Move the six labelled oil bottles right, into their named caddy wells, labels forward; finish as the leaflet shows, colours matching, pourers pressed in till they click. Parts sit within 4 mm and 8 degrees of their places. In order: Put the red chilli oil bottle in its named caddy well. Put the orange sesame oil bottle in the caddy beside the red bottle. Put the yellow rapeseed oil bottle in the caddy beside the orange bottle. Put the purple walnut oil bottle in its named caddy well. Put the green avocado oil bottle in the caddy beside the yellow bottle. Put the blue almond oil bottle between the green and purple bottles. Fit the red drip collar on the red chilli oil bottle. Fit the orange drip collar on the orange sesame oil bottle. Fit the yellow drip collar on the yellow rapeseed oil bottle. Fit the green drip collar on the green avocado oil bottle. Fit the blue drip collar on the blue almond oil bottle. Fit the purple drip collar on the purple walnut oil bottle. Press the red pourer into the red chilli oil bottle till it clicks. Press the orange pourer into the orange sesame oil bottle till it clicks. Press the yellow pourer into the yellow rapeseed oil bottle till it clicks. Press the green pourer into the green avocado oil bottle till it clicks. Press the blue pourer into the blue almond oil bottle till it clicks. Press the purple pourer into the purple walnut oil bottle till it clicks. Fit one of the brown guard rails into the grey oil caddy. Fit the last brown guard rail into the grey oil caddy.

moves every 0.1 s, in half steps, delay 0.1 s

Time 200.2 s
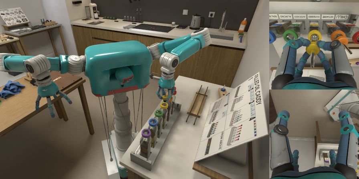C534 R402618396501600500595499532126t500427623i572500623m500572623r428500623e342579436 L540629424500600500474500597026t500517622i520500622m500477622r481500622e592564473

Li468497479m502533480r529497482
Li468497479m502533480r529497482
L500498503i467497478m502533480r529497482
L501500506i467497478m502533480r529497482
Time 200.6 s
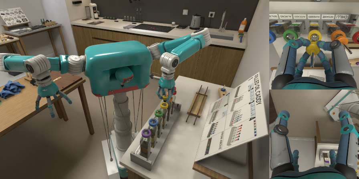C534 R402618396501600500595499532126t500427623i572500623m500572623r428500623e342579436 L540629424500600500474500597026t500517622i520500622m500477622r481500622e592564473

L499502507i467497478m502533480r529497482
L499502507i467497478m502533479r529497482
L499502504i467497478m502533479r529497482
L500506503i467497478m502533479r529497482
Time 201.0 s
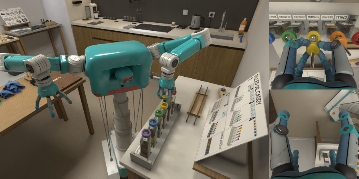C534 R402618396501600500595499532126t500427623i572500623m500572623r428500623e342579436 L540630425500600500474500597026t500517622i520500622m500477622r481500622e593564474

L499512502i467497478m502533479r528496482
L499520502i467497478m502533479r528496482
L499524502i467497478m502533479r528496482
L500526503i467497478m502533479r528496483
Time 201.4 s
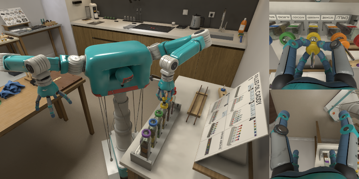C534 R402618396501600500595499532126t500427623i572500623m500572623r428500623e342579436 L540634425500600500474500597026t500517622i520500622m500477622r481500622e593566473

L500522503i467497478m502533479r528496483
L500516500i467496478m502533479r528496483
L502512501t500477486i467496478m502533480r528496483
L502510501i467496478m502532480r528496483
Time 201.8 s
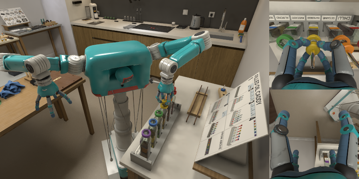C534 R402618397501600499595499532126t500427623i572500623m500572623r428500623e342579436 L540637425500600500475501597026t500517622i520500622m500477622r481500622e593568472

L502508501i467496478m502532480r528496483
L502502501i467496478m502533480r528496483
L502494501i467496478m502533480r528496483
L503486500i467496478m502533479r528496483
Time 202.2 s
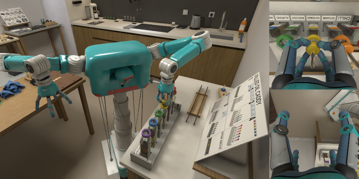C534 R402618396501600500595499532126t500427623i572500623m500572623r428500623e342579436 L540636425500600500475500597026t500517622i520500622m500477622r481500622e593568472

L501484498i467496478m502533479r528496483
L500486500i467496478m502534479r528496483
Li467496478m502534479r528496483
Li467496478m502534479r528496483
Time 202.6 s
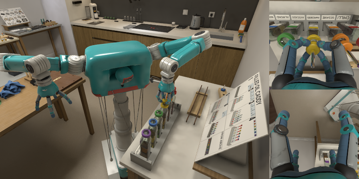C534 R402618396501600500595499532126t500427623i572500623m500572623r428500623e342579436 L541635424500600500474500597026t500517622i520500622m500477622r481500622e593567472

Li467496478m502533479r528496483
L499498502t500488494i482498491m501519492r515498493
L499504502t500501500i499500500m500501500r501500500
L499504502t500501500i501500500m500499500r499500500
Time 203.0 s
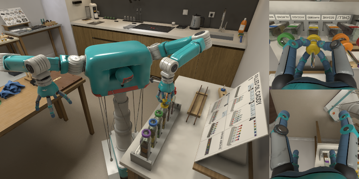C534 R402618396501600500595499532126t500427623i572500623m500572623r428500623e342579436 L541636424500600500474500597028t500518623i521500623m500477623r480500623e593568472

Lt500502500i502500500m500498500r498500500
L500492503t500503499i503500499m500497499r497500499
L500492503t500509500i508500500m500492500r492500500
L499486502t500519500i517500500m500483500r483500500e496488505
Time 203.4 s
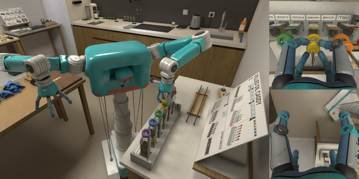C534 R402618396501600500595499532126t500427623i572500623m500572623r428500623e342579436 L541635424500600500474500597036t500523622i525500622m500473622r477500622e593567472

L499478502i514500501m500486501
L499456502t500511500m500492500
L502432501i504500500m500498500
L506416502
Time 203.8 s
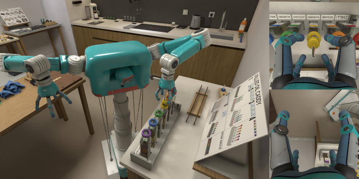C534 R402618396501600500595499532126t500427623i572500623m500572623r428500623e342579435 L541626424500600500474500597065t500539623i538500623m500461623r462500623e592563475

L515410507
L538416513500496500500e511472543
L570432522500492500500
L599456527500488500500
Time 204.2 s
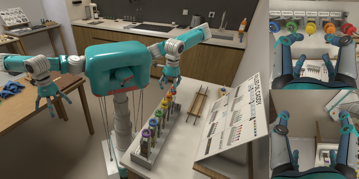C534 R402618396501600500595499532126t500427623i572500623m500572623r428500623e342579435 L549609427500600500472500596065t500539623i539500623m500461623r461500623e595558484

L615480530500484500500
L620506531500480500500e546524577
L618524530497478500500e540526574
L614538529497476500500e534530569
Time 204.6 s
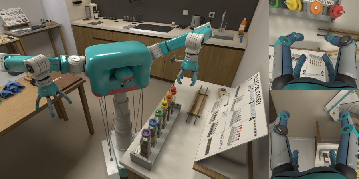C534 R402618396501600500595499532126t500427623i572500623m500572623r428500623e342579435 L575610433499600499458501591065t500539623i539500623m500461623r461500623e605563500

L608548529498474499500
L607554531500474500500
L605556530500474500500
L605558530498474499500
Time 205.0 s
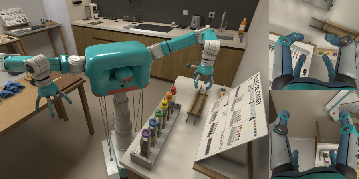C534 R402618396501600500595499532126t500427623i572500623m500572623r428500623e342579436 L599622440499600498441501581065t500539623i539500623m500461623r461500623e610571512

L602560527497474500500
L602564524497474500500
L601568516498474499500
L600572507498476499500e505516494
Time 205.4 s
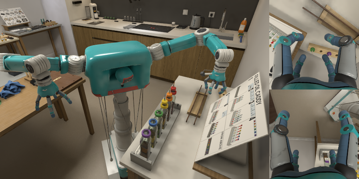C534 R402618396501600499595499532126t500427623i572500623m500572623r428500623e342579436 L621636445500600497427502568065t500539623i539500623m500461623r461500623e613576518

L598574500498476499500
L597574492498478499500
L598580488498482499500
L589574483498488499500
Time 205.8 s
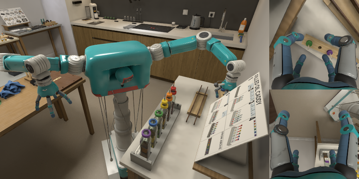C534 R402618396501600499595499532126t500427623i572500623m500572623r428500623e342579436 L643653443500600496417502555065t500539623i539500623m500461623r461500623e614582510

L572562482498492499500
L554546485
L536530488
L518514494
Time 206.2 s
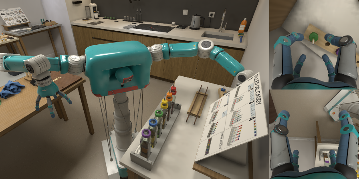C534 R402618396501600499595499532126t500427623i572500623m500572623r428500623e342579436 L656665440501600496415503552065t500539623i539500623m500461623r461500623e614591499

L507504498
hold
hold
hold
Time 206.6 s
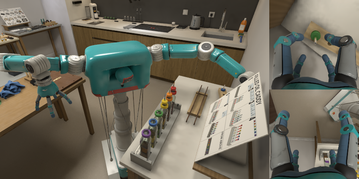C534 R402618396501600500595499532126t500427623i572500623m500572623r428500623e342579436 L657665440501600496415503552065t500539623i539500623m500461623r461500623e614592498

L497512503t500496500i495500500m500505500r505500500
L495530503
L495552503t500496500i495500500
L497564503t500496500i495500500m500505500r505500500
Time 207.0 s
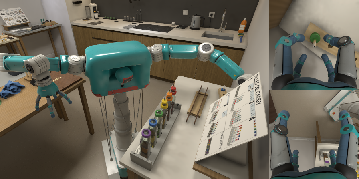C534 R402618396501600500595499532126t500427623i572500623m500572623r428500623e342579436 L656672440501600496415503552058t500536623i535500623m500465623r465500623e614595497

L499558502t500496500i495500500m500505500r505500500
L500540500t500496500i495500500m500505500
L500518500t500496500i495500500m500505500r504500500
Lt500496500i495500500m500505500r504500500
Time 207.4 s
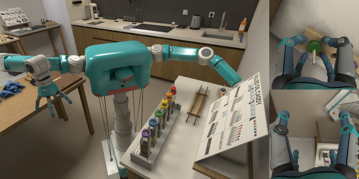C534 R402618396501600500595499532126t500427623i572500623m500572623r428500623e342579436 L656682440501600496415503552048t500531623i530500623m500470623r470500623e613600495

Lt500496500i495500500m500505500r504500500
Lt500496500i495500500m500505500r504500500
Lt500496500i495500500m500505500r504500500
Lt500496500i495500500m500505500r504500500
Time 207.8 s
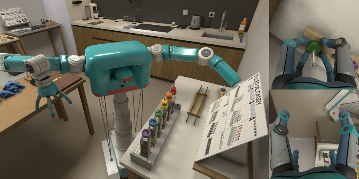C534 R402618396501600500595499532126t500427623i572500623m500572623r428500623e342579436 L656682440501600496415503552038t500526623i524500623m500475623r473500623e613600495

Lt500496500i495500500m500505500r504500500
Lt500496500i495500500m500505500r504500500
Lt500496500i494500499m500505500
Lt500500501i500500499m500500499r504500501
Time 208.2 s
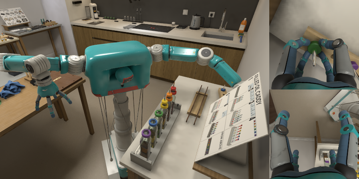C534 R402618396501600500595499532126t500427623i572500623m500572623r428500623e342579436 L656682440501600496415503553030t500522623i521500624m500479624r477500623e613600495

L499496502t500499500i497500499m500502499r501500500
L499486502t500491496i484500493m500515493r513500495
Re499500502 L500472500t500482491i473500485m500527486r524500487e500478503
L500442503r524500487
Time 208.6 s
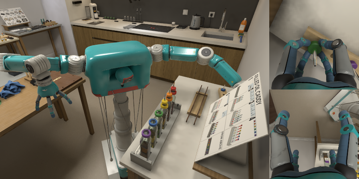C534 R403618396501600500595499532126t500427623i572500623m500572623r428500623e342579436 L656679440501600496415503553027t500521623i519500623m500481623r478500623e613598495

L496416502
L482394503500502500500m500524487
L464382506500506500500
L441384509500512500500t500482491i474500485m500525485r524500486
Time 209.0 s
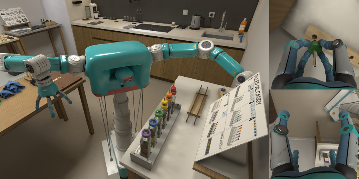C534 R403618396501600500595499532126t500427623i572500623m500572623r428500623e342579435 L652658441501600496416503554027t500521623i519500623m500481623r479500622e614586503

L421396508500516500500
L405412505500518500500t500480489i471500482m500528483r527500484
L395424502502520501500t500478487i469500479m500531480r530500481
L390436495502524501500t500477487i467500478m500532479r531500480e491468521
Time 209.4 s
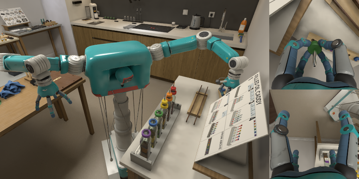C534 R402618396501600500595499532126t500427623i572500623m500572623r428500623e342579435 L632639441501600495424504565026t500521622i519500623m500481623r479500622e613577514

L385444488502524501500
L384448480502524501500t500480489i471500481m500529482r528500483
L385454470502524501500t500484492i476500487m500524487r522500488
L387458458500524500500
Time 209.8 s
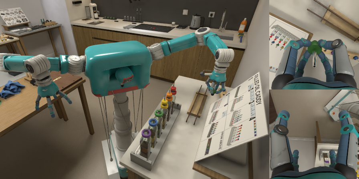C534 R402618396501600500595499532126t500427623i572500623m500572623r428500623e342579435 L608628437500600496437503578026t500521622i518500623m500481623r479500622e611572511

L387462451500524500500
L390468445500524503500e476476426
L391474441500524503500e468474419
L389480440500524500500
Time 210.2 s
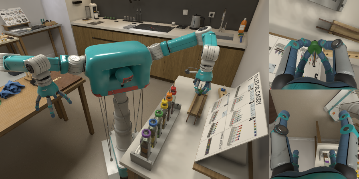C534 R402618396501600499595499532126t500427623i572500623m500572623r428500623e342579436 L583621425499600496452503588027t500521622i519500623m500481623r479500622e606567496

L388486441500522500500
L387492446500522500500
L384500452499520502500e445490419
L380510461499516502500e440492425
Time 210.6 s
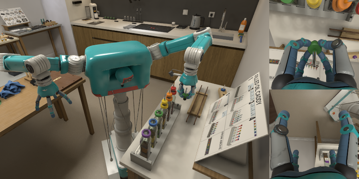C534 R402618396501600499595499532126t500427623i572500623m500572623r428500623e342579436 L558620412498600497467502594027t500521622i519500623m500481623r479500622e595565477

L380520469500514500500e439498429
L397528480e447504441
L417532491497504500500
L443526500
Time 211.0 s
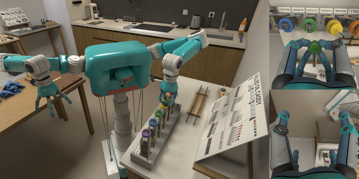C534 R402618396501600500595499532126t500427623i572500623m500572623r428500623e342579436 L536626407498600497473503596027t500521622i519500623m500481623r479500622e583565464

L466516503500502500500
L485506503
hold
L502498501499500502500
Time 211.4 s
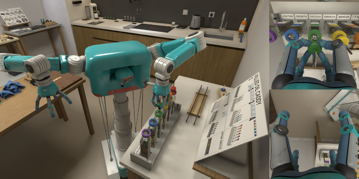C534 R402618396501600500595499532126t500427623i572500623m500572623r428500623e342579436 L531628407499600497474503597027t500521622i519500623m500481623r479500622e581566462

hold
L499496502
L499496502
hold
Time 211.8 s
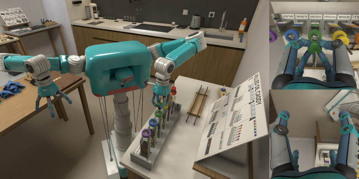C534 R402618396501600500595499532126t500427623i572500623m500572623r428500623e342579436 L531628407498600496474503597027t500521622i519500623m500481623r479500622e581566462

L499498502
L497500500
hold
L497500500
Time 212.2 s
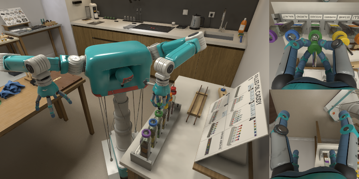C534 R402618396501600500595499532126t500427623i572500623m500572623r428500623e342579436 L531629407498600496474503597027t500521622i519500623m500481623r479500622e581566462

L497504500
L499508502
L499512502
L499518502
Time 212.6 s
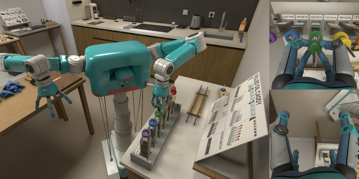C534 R402618396501600500595499532126t500427623i572500623m500572623r428500623e342579436 L530631407498600496474503597027t500521622i519500623m500481623r479500622e581567461

L500524503
L500526503
L499522502
L499514502
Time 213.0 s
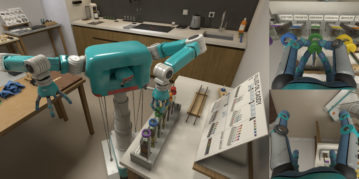C534 R402618396501600500595499532126t500427623i572500623m500572623r428500623e342579436 L530636407498600496474503597027t500521622i519500623m500481623r479500622e582569460

L500512503t500483491i475500485m500525486r524500486
Lt500480489i472500482m500528483r527500483
L502506501t500478487i469500479m500531480r530500481
L502500501i468500479m500532479r531500480
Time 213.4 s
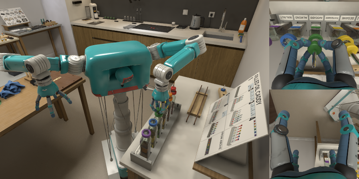C534 R402618396501600499595499532126t500427623i572500623m500572623r428500623e342579436 L530637407498600496474503597026t500520622i518500623m500481623r479500622e582570460

L502494501t500478487
L502486501
L502482501t500480489i471500482m500529482r528500483
Lt500479488i469500480m500531481r530500482
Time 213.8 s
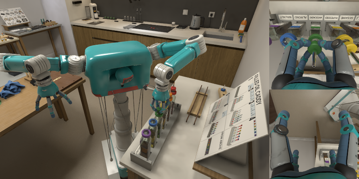C534 R402618396501600500595499532126t500427623i572500623m500572623r428500623e342579436 L531635407498600497474503597026t500520622i519500623m500481623r479500622e582569460

Lt500478487i468500478m500532479r531500480
hold
hold
Li469500480m500531480r530500481
